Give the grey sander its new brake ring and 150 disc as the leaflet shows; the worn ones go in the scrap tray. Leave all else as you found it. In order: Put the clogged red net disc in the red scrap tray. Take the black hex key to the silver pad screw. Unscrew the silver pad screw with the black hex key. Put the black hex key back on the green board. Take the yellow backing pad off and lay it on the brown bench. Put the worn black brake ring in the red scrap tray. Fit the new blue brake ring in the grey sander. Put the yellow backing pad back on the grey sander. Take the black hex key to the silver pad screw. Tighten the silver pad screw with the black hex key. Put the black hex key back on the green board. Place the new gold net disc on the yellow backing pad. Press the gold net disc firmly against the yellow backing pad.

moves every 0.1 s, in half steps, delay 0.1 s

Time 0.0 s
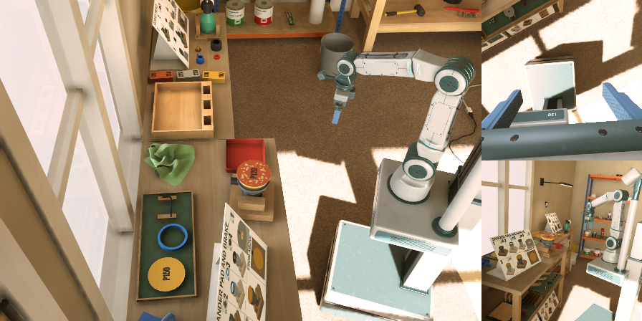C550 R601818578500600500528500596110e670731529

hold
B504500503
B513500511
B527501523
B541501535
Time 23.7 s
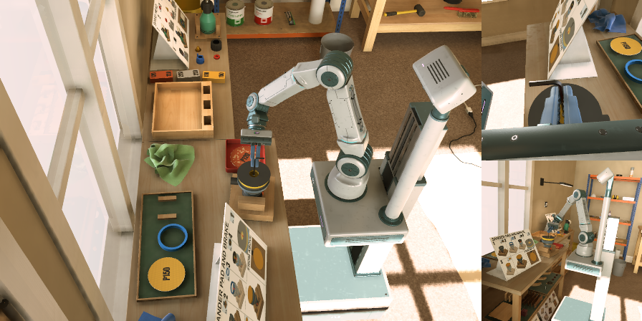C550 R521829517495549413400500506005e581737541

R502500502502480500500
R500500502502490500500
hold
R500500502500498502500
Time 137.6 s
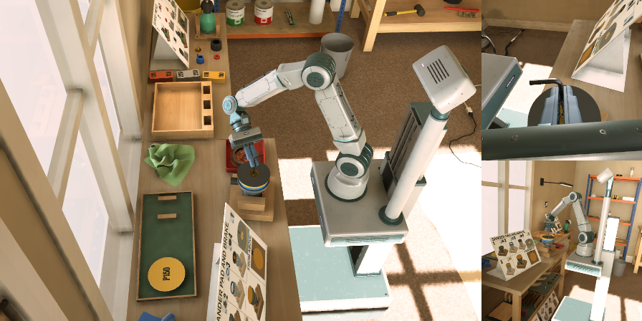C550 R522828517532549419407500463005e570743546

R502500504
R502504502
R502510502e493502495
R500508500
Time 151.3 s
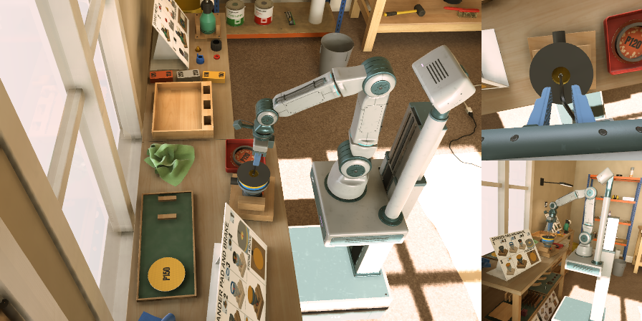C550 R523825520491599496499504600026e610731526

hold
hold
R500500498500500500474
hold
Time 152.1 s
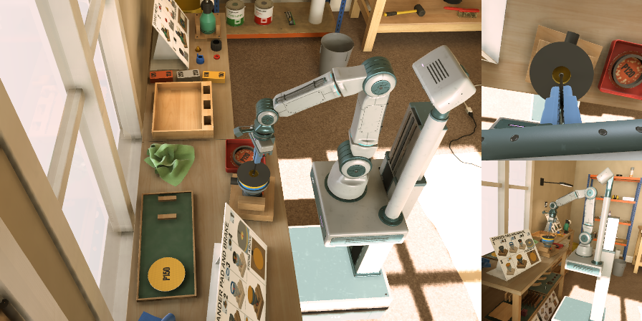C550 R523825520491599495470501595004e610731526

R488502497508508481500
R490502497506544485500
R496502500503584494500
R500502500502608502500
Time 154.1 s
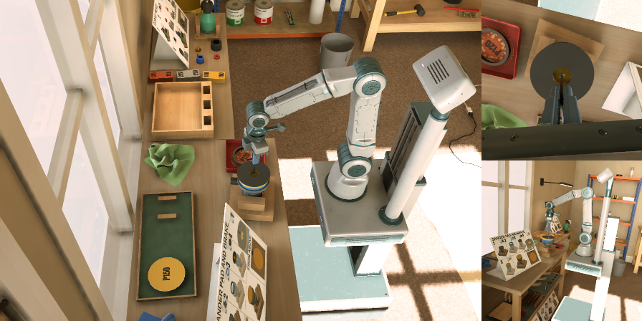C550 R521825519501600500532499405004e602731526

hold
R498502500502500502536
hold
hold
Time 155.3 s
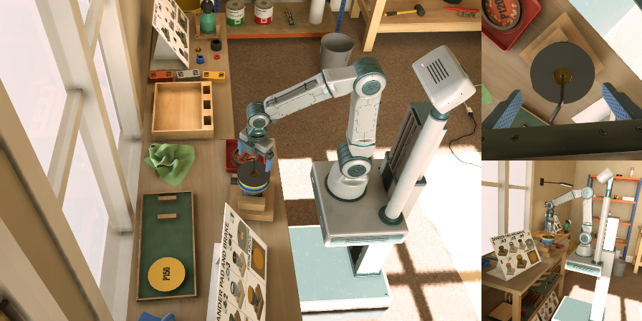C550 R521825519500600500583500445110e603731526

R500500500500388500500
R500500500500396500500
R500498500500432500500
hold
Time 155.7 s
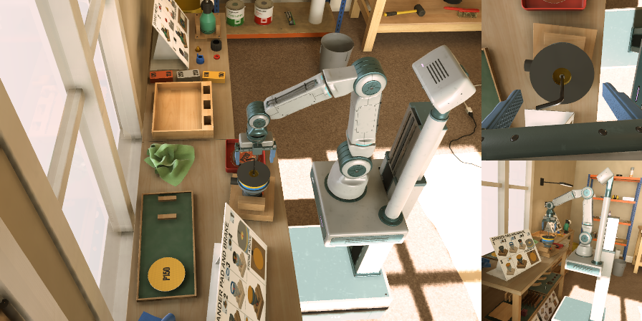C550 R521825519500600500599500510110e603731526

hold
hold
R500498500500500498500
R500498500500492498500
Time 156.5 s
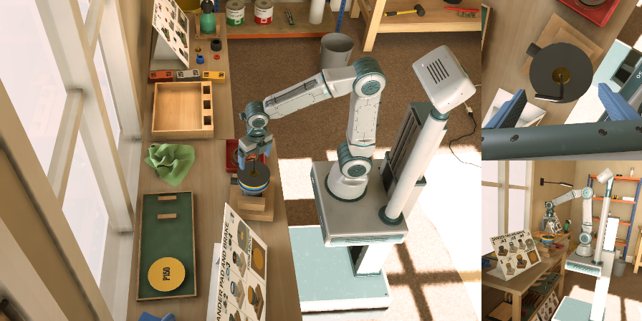C550 R521824519501600501577499563083e602731525

R500500502498388500470
R500500502498388498468
R500500500500388498500
R500500500500396498500
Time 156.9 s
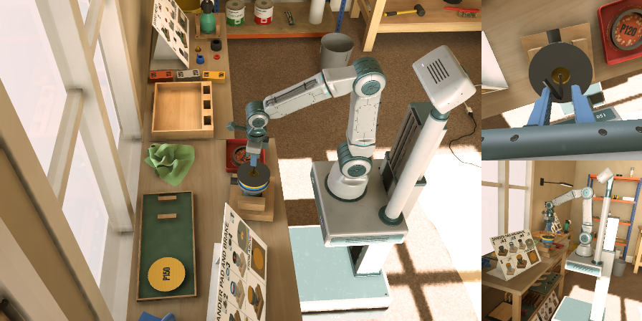C550 R521825519501600500509500600026e602731526

R502500500500432500500
hold
R500500500500496500500
R500498500500500500474
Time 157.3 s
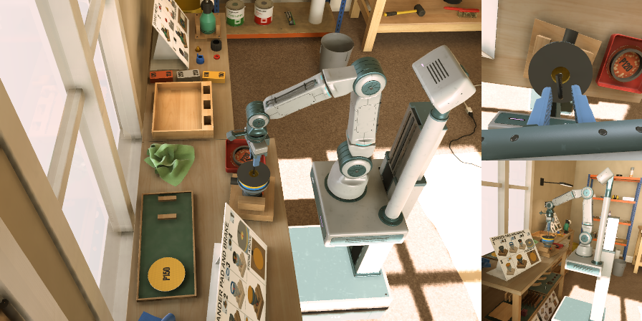C550 R521825519501600501470499595026e602731526

hold
R500500500
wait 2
R500502502
R500504502500508502500
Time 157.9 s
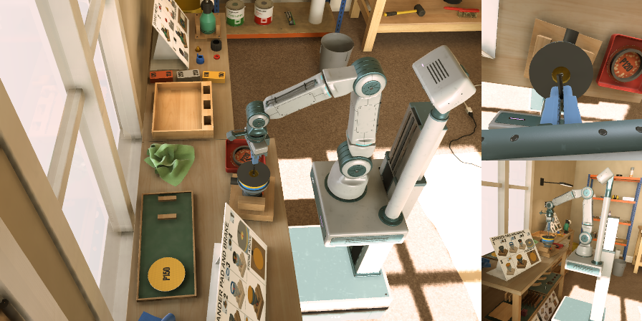C550 R521824519501600500470500595004e602731526

R500504502500544502500
R500504502500584502500
R500504502500606500500
R500504502502612500500
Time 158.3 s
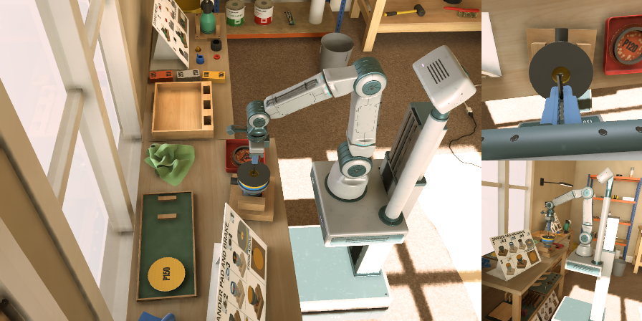C550 R521825519500600500507500600004e603731526

R498504500502614502500
R498504500502614502500
R500504502502612502500
R500504502500612502500
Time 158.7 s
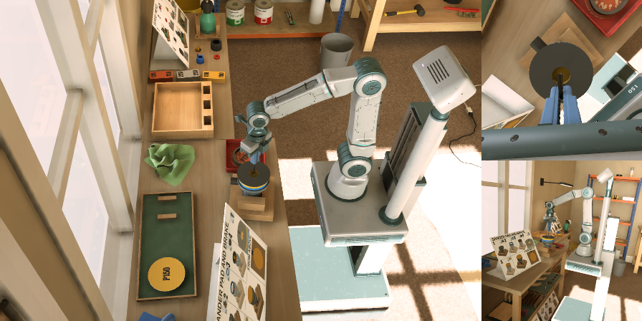C550 R521825519500600500576500565004e603731526

R500504502500614502500
R500504502502614500500
R498504502502614500500
R500504502502612500500
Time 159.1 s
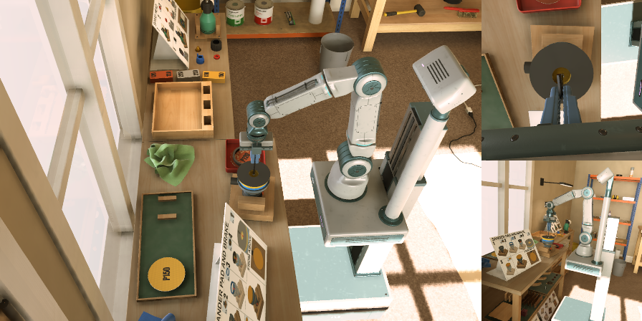C550 R521825519500600500600500493004e603731526

R500504502500612502500
R500504500502614502500
R498504500502614502500
R498504500502606500500
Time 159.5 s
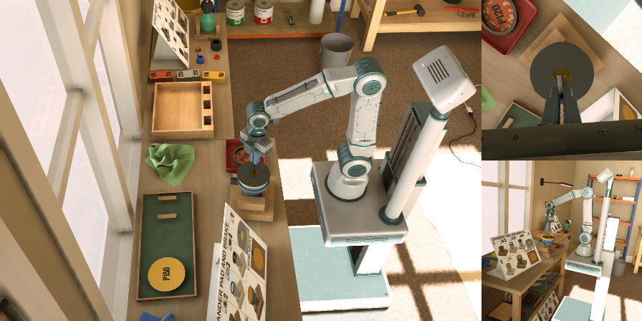C550 R522825519500600500565500424004e603731526

R498504502500570502500
R498504502500530502500
hold
hold
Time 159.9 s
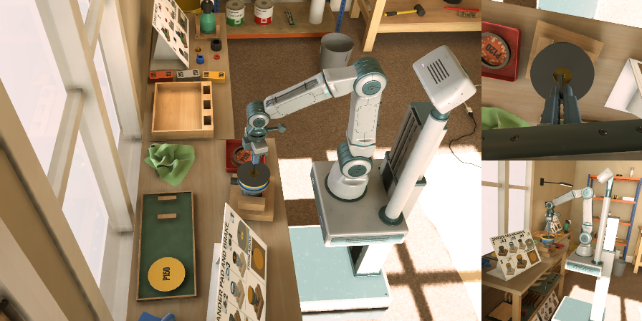C550 R522825519501600500531500405004e603731526

R498504502500500502536
hold
hold
hold
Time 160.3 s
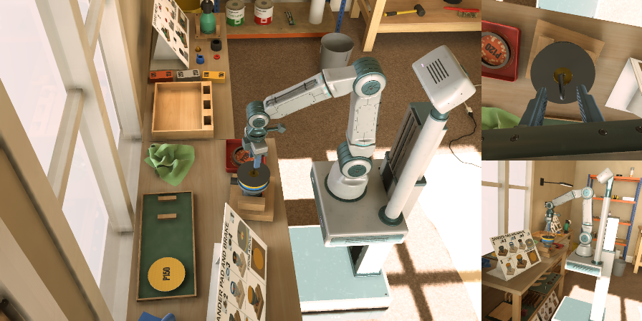C550 R521825519500600500530500405041e603731526

R500500500500494500540
R500500500500456500540
R500500500500416500540
R500500500500394500500
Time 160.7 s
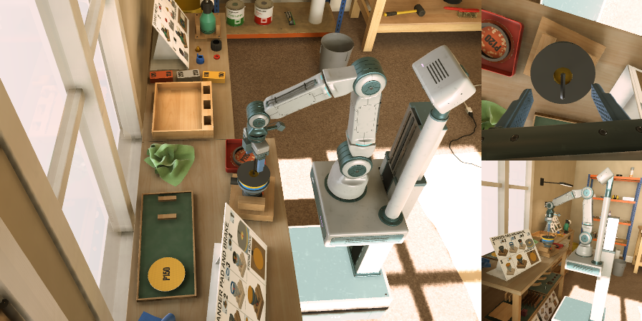C550 R521825519500600500548500412095e603731526

R500500500500390498500
R500500500500388498500
R500500500500388500500
R500500500500388500500
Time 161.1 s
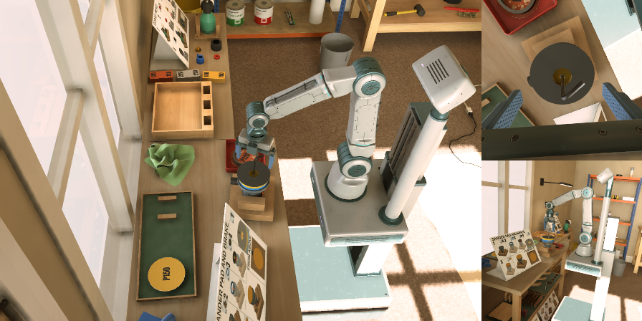C550 R521825519500600500596500471110e602731526

R500500500500396500500
R500500500500432500500
R500500500500472500500
hold
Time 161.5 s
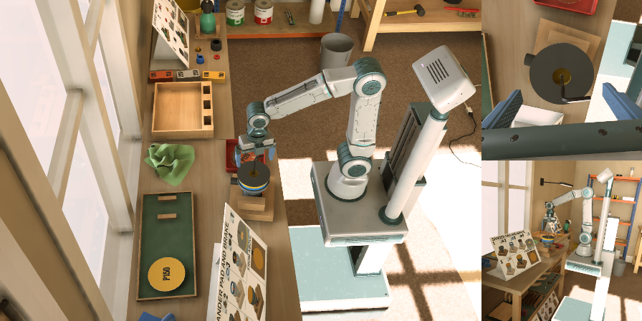C550 R521825519500600500595500530110e603731526

hold
R502498500500500502500
R504496500499494506500
R504496500499458506500
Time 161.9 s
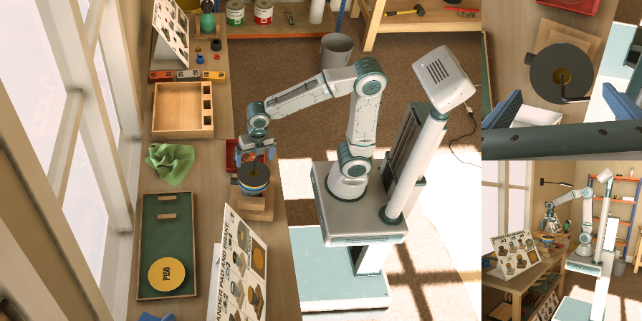C550 R521825519499600500595501531110e603731526

R502498500502416502460
R500500500504394500500
R498500500504390498460
R500500500504388498500
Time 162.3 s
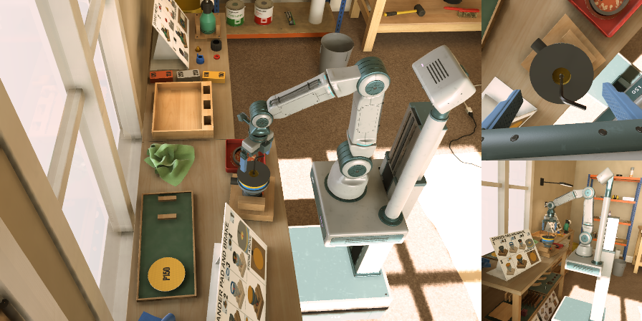C550 R522825519497600500563502577110e605731526

R500500500504388498500
R500500500504388500460
R500500500502396500460
R500500500502432500461
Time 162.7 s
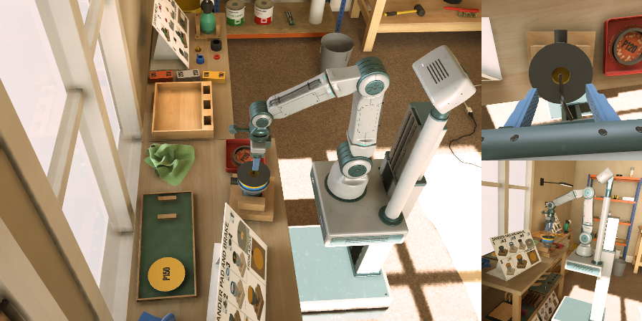C550 R522825519497600500500500600065e605731526

hold
R500500500500494500500
R500500500500500500474
hold
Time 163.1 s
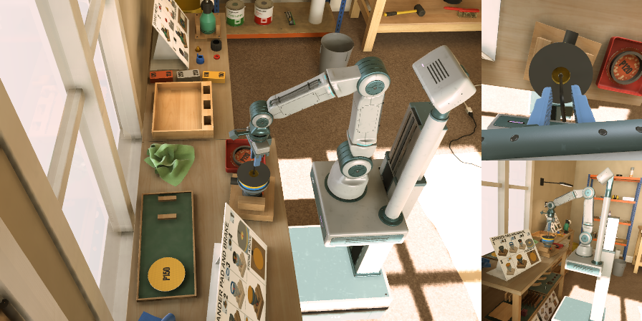C550 R522825519497600500469499595011e605731526

hold
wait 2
R498502500500500496500
R496504500501508492500
R496504500501544494500
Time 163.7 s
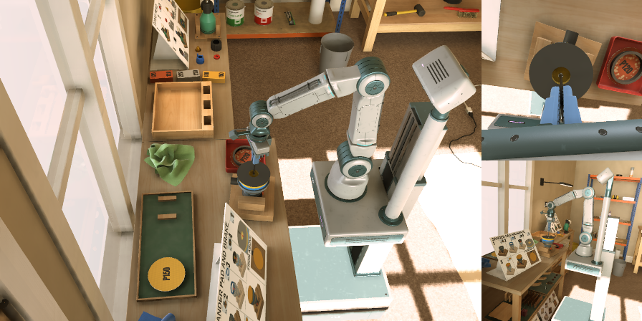C550 R522825519497600500470500595004e605731526

R498504502500584498500
R500504502500606502500
R500504500500612502500
R500504500502612502500
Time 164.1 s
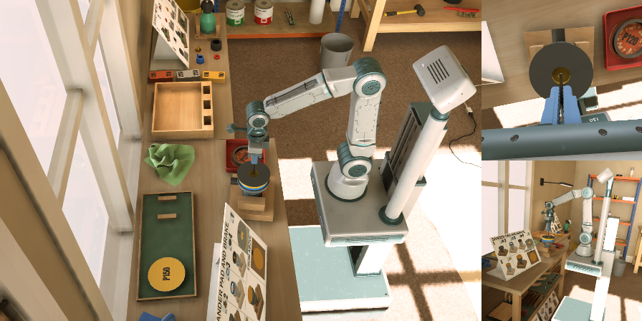C550 R521825519500600500517500599004e602731526

R498504500502614500500
R498504502500614500500
R498504502500614502500
R500504502500612502500
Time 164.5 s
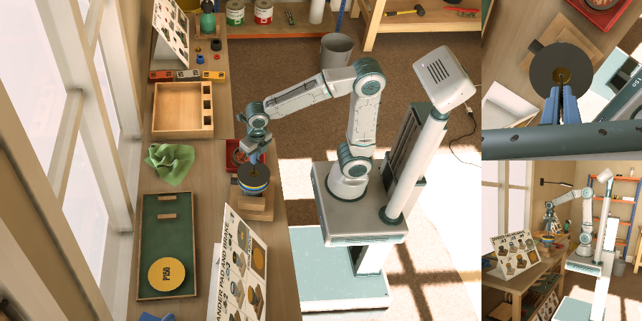C550 R521825519501600500582499558004e602731525

R500504500502612502500
R498504500502614502500
R498504500502614502500
R498504502500614502500
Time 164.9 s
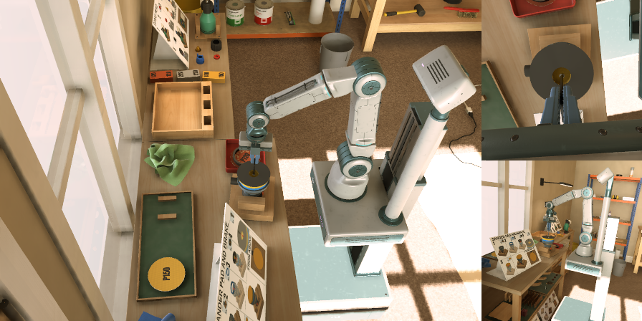C550 R521825519501600501599499483004e602731525

R498504502500612502500
R498504502500612502500
R498504500502606504500
R498504500502570504500
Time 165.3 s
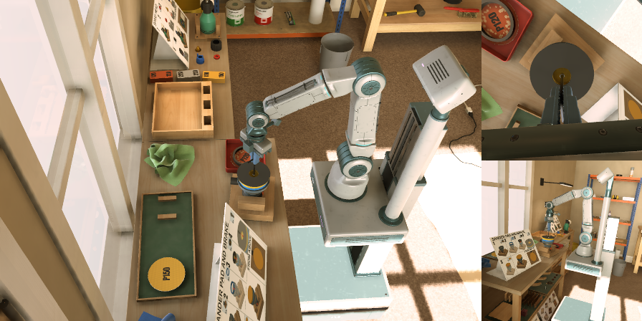C550 R521825519501600500558499419004e602731525

R498504500500530502500
hold
hold
R498504502502500502536
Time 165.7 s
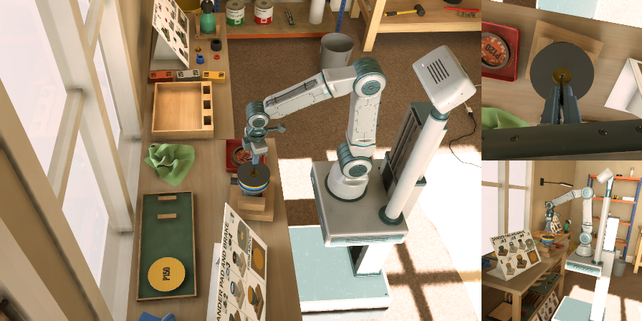C550 R521825519501600500530499405004e602731526

hold
hold
hold
R500498500500494500540
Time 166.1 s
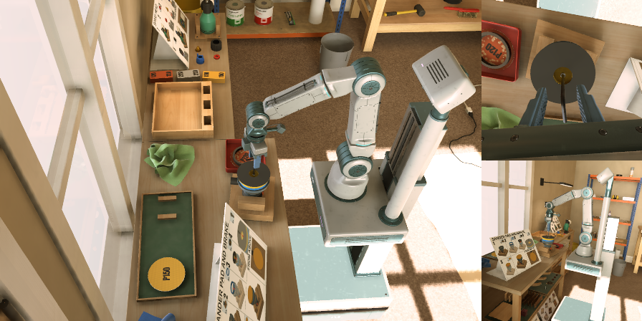C550 R521825519500600500530500405040e602731525

R500500500500456500540
R500500500500416500540
R500500500500394500500
R500500500500390500500
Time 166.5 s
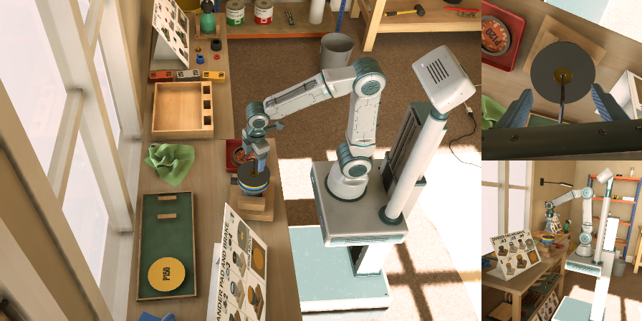C550 R521825519500600500548500412080e602731525

R500500500500388498500
R500500500500388498500
R500500500500388498500
R500500500498396500500
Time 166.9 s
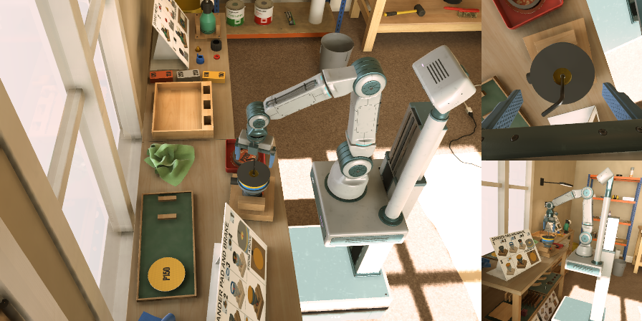C550 R521825519500600501598500481110e602731525

R500500500500432500500
R500500500500472500500
R500500500
hold
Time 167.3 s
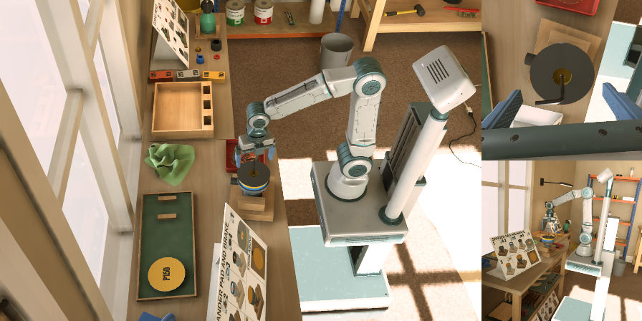C550 R521825519500600500595500530110e603731525

hold
R500498500
R500496500500494498500
R500496500500456498500
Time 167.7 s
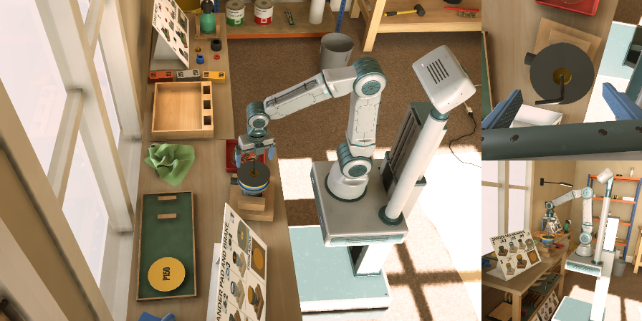C550 R521825519500600500595500530110e602731525

R500500500500416498460
R500500500500394500500
R500500502500390500460
R500500502500388498470
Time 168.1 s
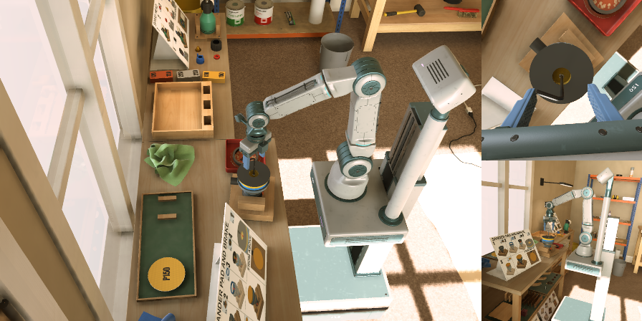C550 R521825519500600500563500577055e602731525

R500500500500388498477
R500500500500388498500
R502500500500396498500
R502500500500432498500
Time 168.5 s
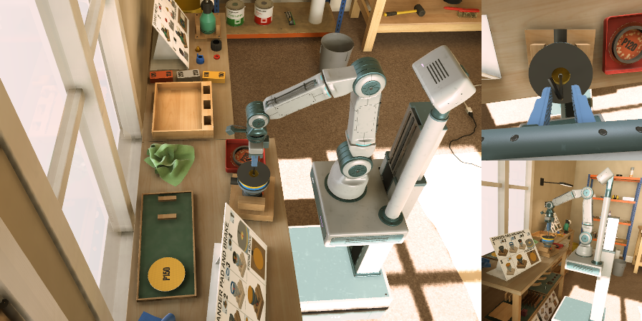C550 R521825519500600501490499600026e602731525

R500500500500472500500
hold
R500500500500500500474
hold
